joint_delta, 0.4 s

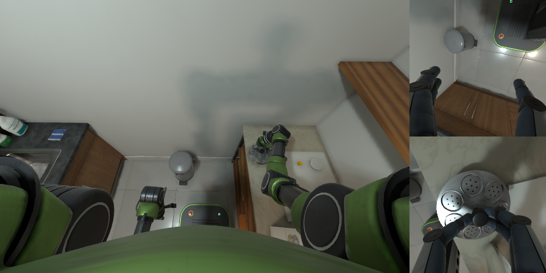R joints 23 18 61 27 -89 71, 526 -381 896, -3 -20 -98, -10 -97 20, 19, tips 0 -17 143, 12 19 146, -12 19 146. L joints -3 -44 125 0 -105 9, 172 231 953, 28 9 -96, -96 -6 -28, 126, tips 0 75 145, 12 -74 147, -12 -74 147. Torso joints 833. Base. Camera 97 2 1821, 50 1 -87, 3 -100 0

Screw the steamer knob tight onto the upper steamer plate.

R501471537507694874485t500527485i500475489m500478491 L499500500500499501500i500500500m500500500 B500500500
